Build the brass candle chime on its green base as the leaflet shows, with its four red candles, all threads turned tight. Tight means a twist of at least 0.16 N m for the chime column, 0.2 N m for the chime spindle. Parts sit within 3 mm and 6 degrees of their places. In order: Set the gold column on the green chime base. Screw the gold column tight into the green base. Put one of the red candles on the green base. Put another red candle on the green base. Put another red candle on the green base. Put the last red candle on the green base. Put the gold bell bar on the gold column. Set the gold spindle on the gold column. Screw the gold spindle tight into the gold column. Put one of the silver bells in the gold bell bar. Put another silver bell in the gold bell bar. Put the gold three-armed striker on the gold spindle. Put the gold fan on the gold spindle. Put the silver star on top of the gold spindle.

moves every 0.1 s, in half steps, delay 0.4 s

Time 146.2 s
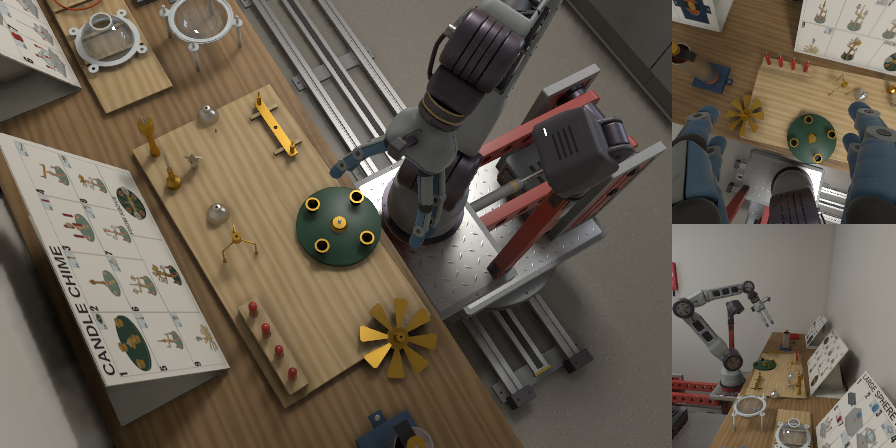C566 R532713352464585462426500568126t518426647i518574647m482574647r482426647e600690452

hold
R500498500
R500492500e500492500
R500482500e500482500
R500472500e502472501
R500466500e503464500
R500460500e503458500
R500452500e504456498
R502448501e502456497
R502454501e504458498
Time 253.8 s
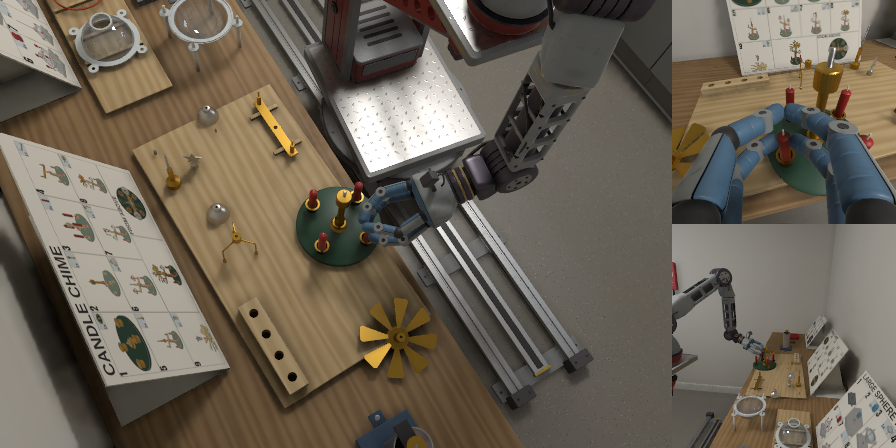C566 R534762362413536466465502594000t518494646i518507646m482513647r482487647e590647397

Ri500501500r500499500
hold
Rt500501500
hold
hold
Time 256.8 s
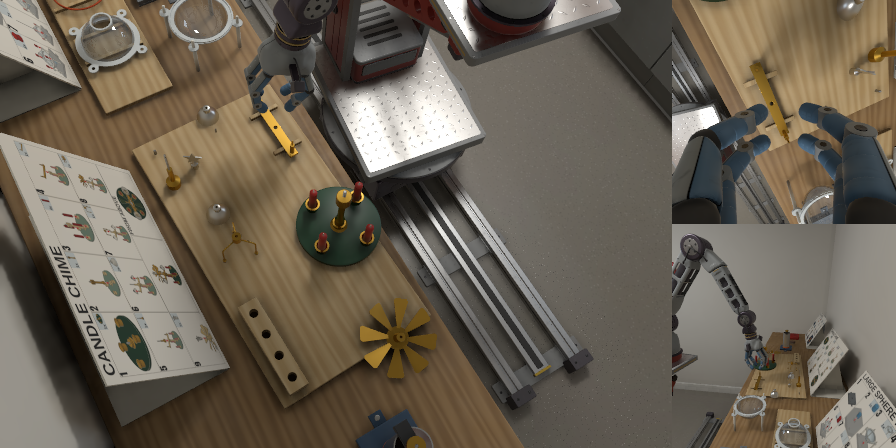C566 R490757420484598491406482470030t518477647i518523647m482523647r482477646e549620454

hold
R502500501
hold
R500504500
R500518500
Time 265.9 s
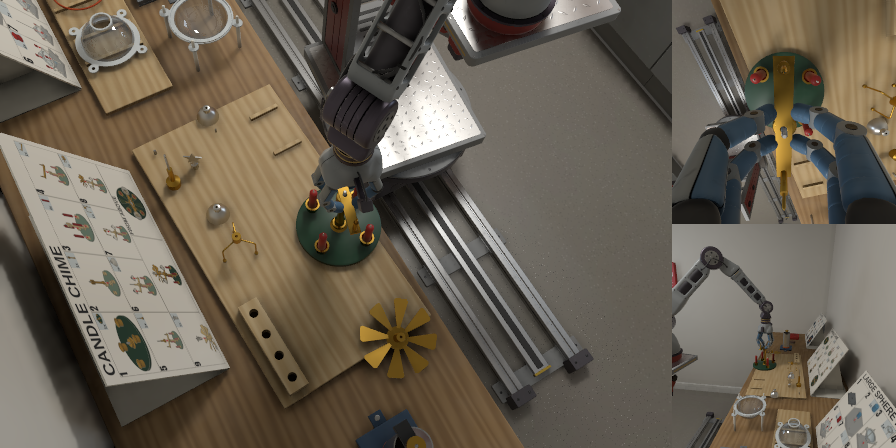C566 R521748371500600500404500471012t519486646i518514646m482513646r482485646e562625429

Rt500513495i500480492m500481492r500518492
Rt500503499i500495499m500495499r500505499
Rt500499500i500501500m500501500r500499500
hold
Rt500500499m500500499
Rt500500499i500501500m500500499r500500499
Rt500497500i500503500m500503500r500497500
Rt500493500i500507500m500508500r500493500
Rt500493501m500508501r500492501
Rm500505501r500496501
Rt500499500m500502500
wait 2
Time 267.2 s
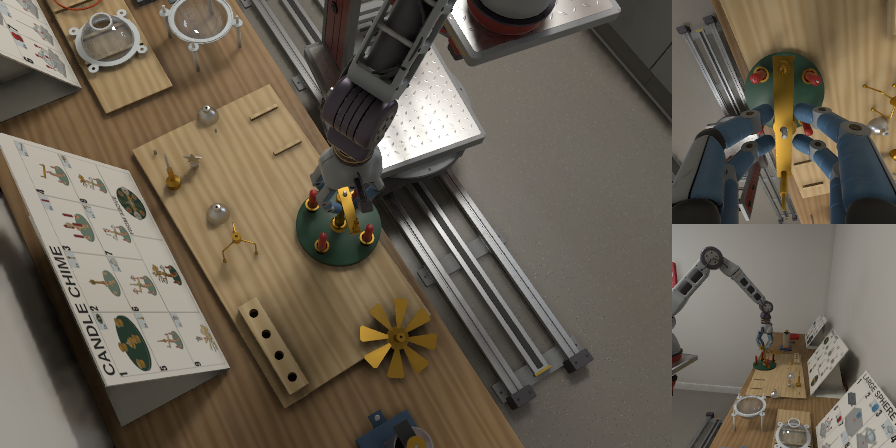C566 R521748371500600501404501471019t519483646i518518647m482517646r482482646e562625429

R500476500
R497454500500496500500t500501500i500498500m500499500r500502500
R488450504500480500500r500501500
R472462505500460500500t500505499i500492498m500492498r500508498
R449478510500444500500t500500501i500499500m500499500r500502500
R426492514502432501500t500500501i500499500r500501500
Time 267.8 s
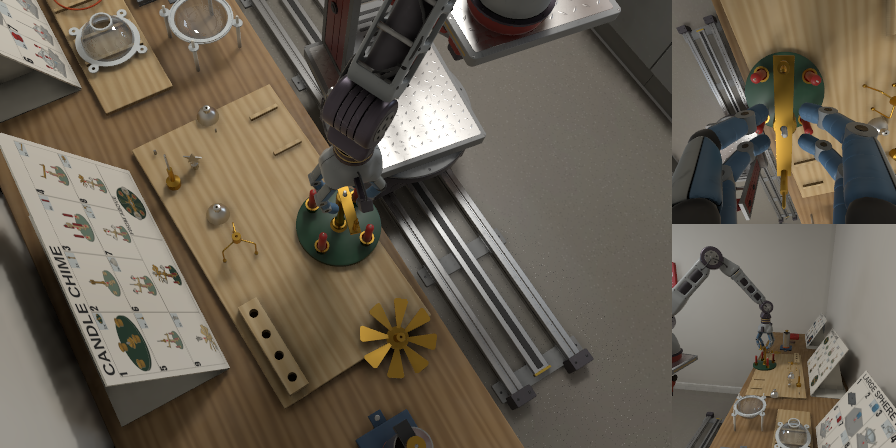C566 R521746370500600501404501471030t519477646i518523647m482523646r482477647e563624430

R415500516502428501500t500507498i500490497m500491497r500510497
R415500516500426500500t500502500i500500501m500500501r500500501
R415502516500426500500t500504499i500496499m500496499r500504499
R415500516499426502500t500497501i500505502m500504502r500495502
R414500515499426502500
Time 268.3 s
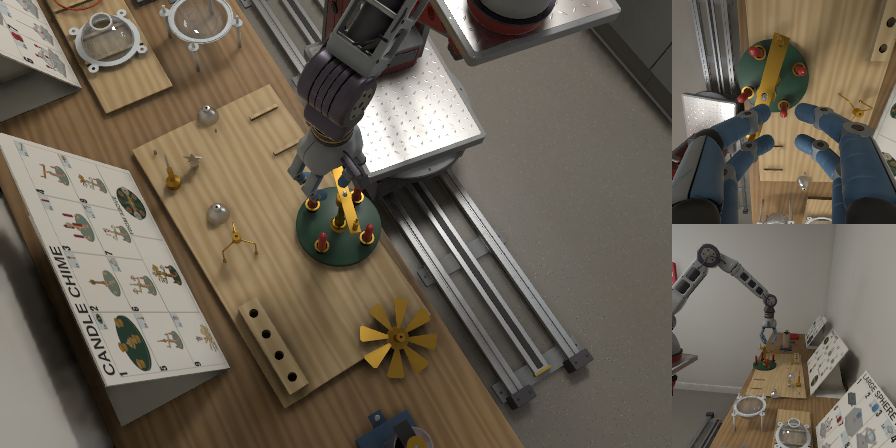C566 R511738373500600501424500435024t519479647i518519646m482520646r482481646e560624433

R415500516499426502500
R416502514502426501500
R415500516502426501500
R415502516500426500500
R415500516499426502500
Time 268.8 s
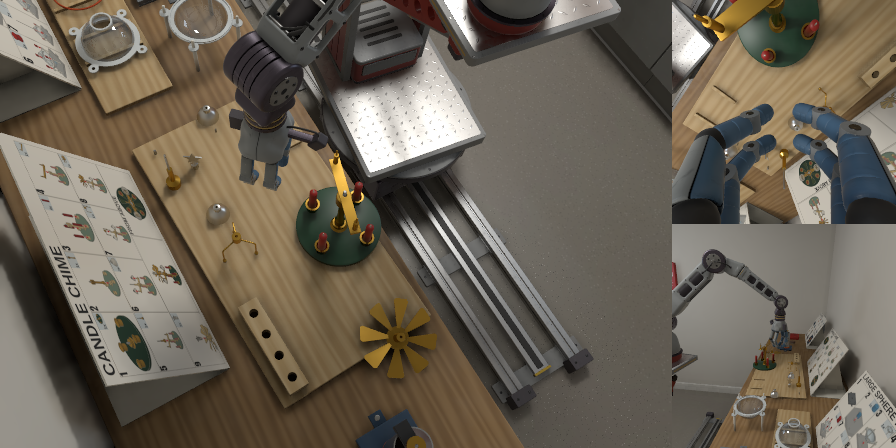C566 R487737377500600500483500402020t519482646i518518646m482518646r482482646e547631433

R419504514500426503500
R421506515500426503500
R426512514500426500500
R435518512500428500500
R453532508499432502500
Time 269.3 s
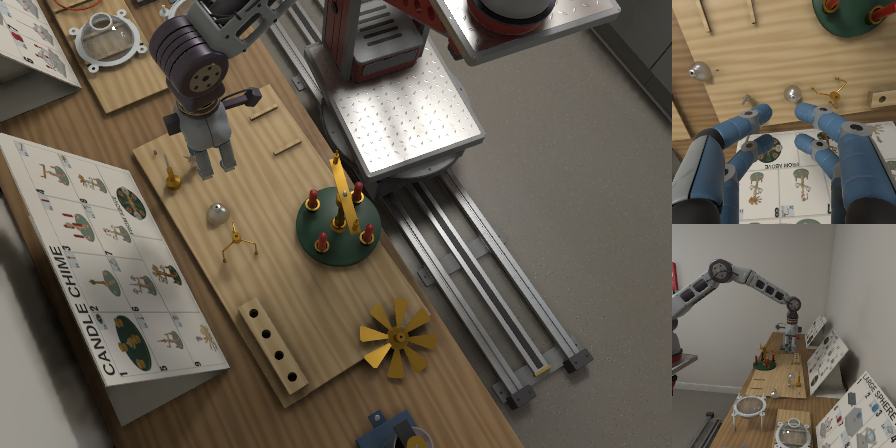C566 R464738381500600500550500413022t519481646i518519647m482519646r482481647e534642434

R471542506499438502500
R487540501502454501500
R496532499502470501500
R500516500499484502500
R502506501
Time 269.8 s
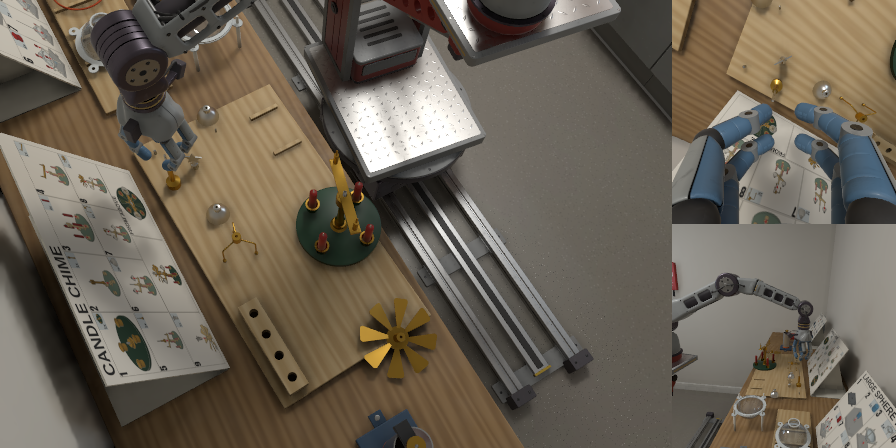C566 R446742384500600500593500464022t519481646i518519647m482519646r482481647e522657434

hold
hold
R500520497504502498500
R499538494507502497500
R501550496
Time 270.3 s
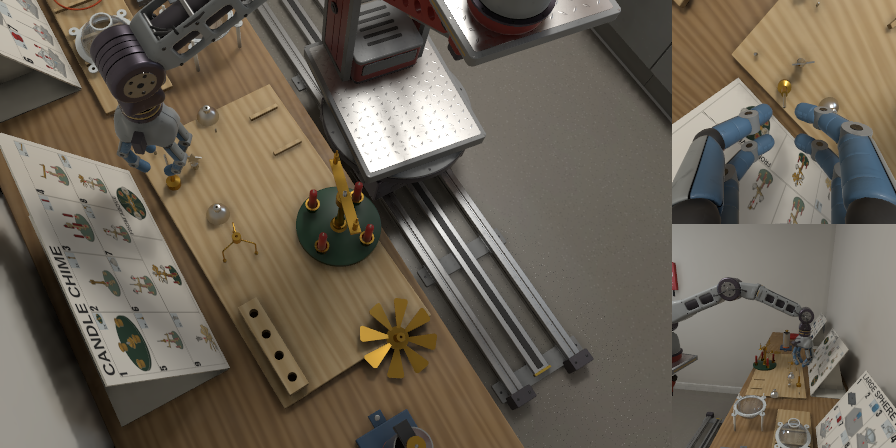C566 R444749384500600500599500489022t519481646i518519647m482519646r482481647e521660433

R502546501
R500548500
R500548500
R502544501
R500534503
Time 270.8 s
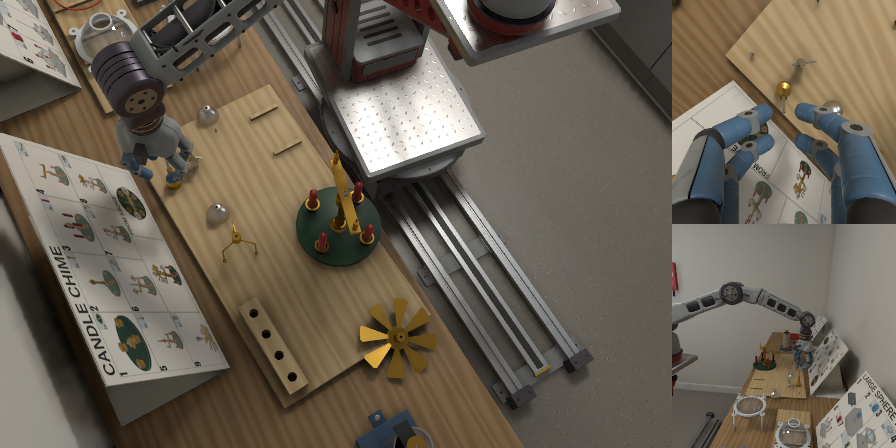C566 R444755383501600503599500488022t519481646i518519647m482519646r482481647e519666431

R499518502
hold
hold
R501500498t500501500i500498500m500499500r500502500
Rt500504500i500495500m500495500r500506500
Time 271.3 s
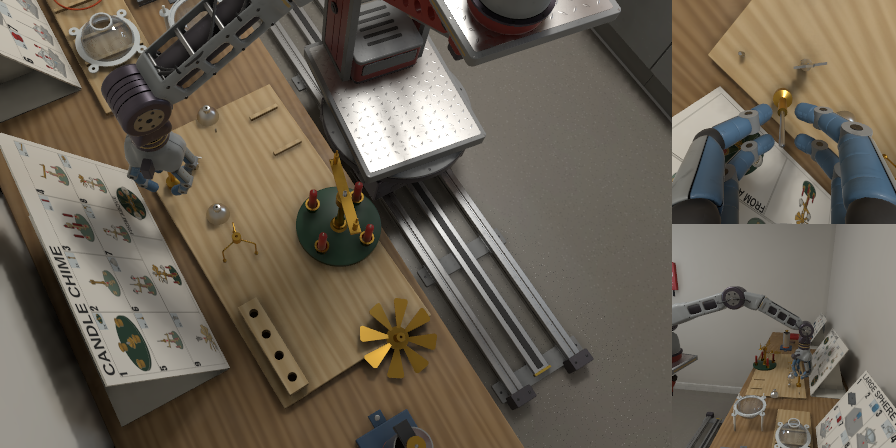C566 R444767384501600503599500488022t519481646i518519647m482519646r482481647e517671430

R500500500
Rt500504500i500495500m500495500r500506500
Rt500504500i500495500m500495500r500506500
Rt500504500i500495500m500495500r500506500
Rt500504500i500495500m500495500r500506500
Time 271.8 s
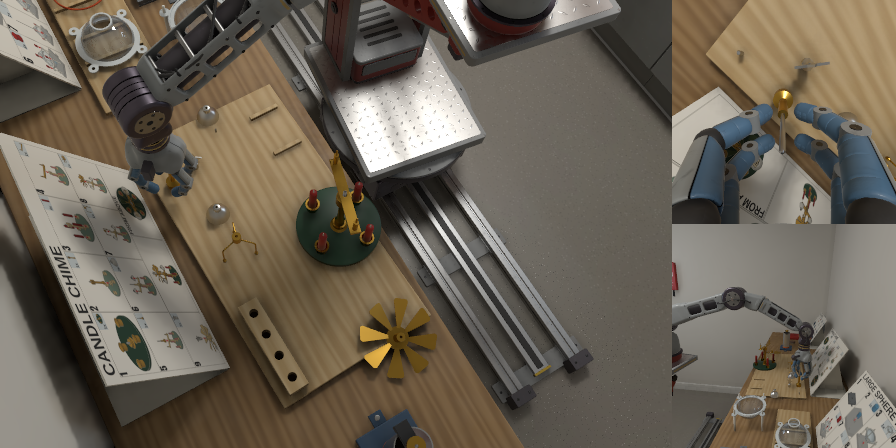C566 R444768384501600503599500488019t519482646i518517647m482518646r482483647e517671430

Rt500502500i500499500m500495500r500506500
Rt500499500m500495500
Rm500495500
Rt500506498i500489496m500493497r500509496
Rt500513495i500481492m500485492r500517491
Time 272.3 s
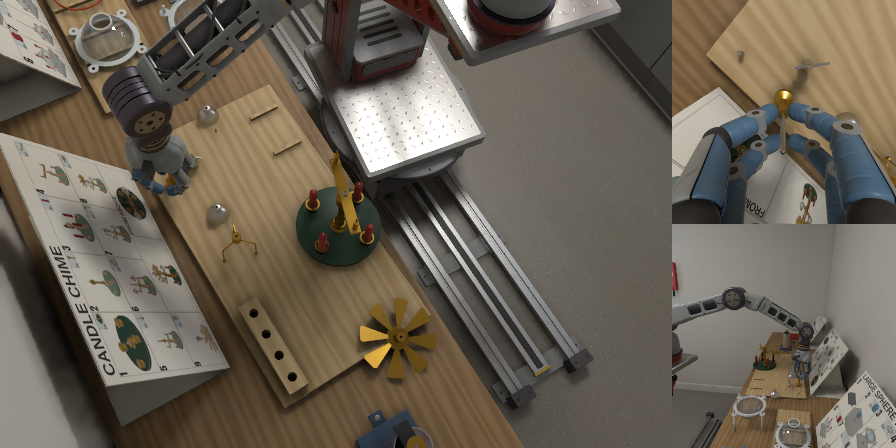C566 R444768384501600503599500488007t519488647i518512647m482510647r482491647e517671430

Rt500518492i500475487m500478487r500524486
hold
hold
R501474498
R510450497500498500500
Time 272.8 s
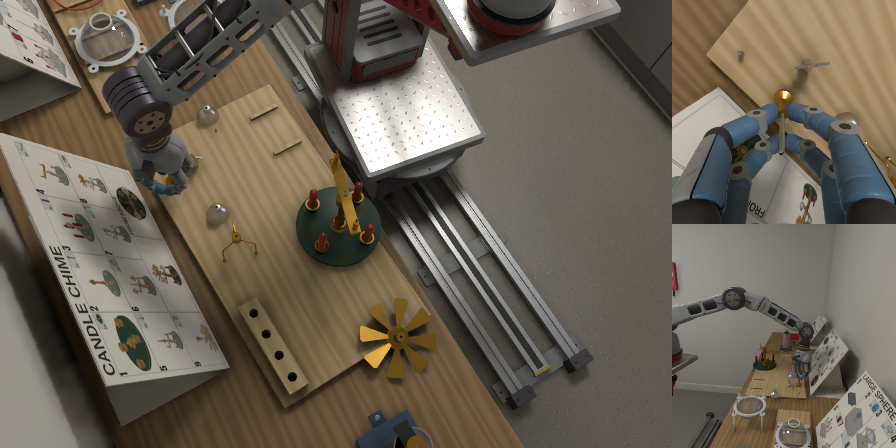C566 R444768384501600503599500488005t519489647i518510647m482506646r482495647e517671430

R544440487500492500500
R582446475500486500500
R606444468500482500500
R616444467500480500500
R620444465498480499500
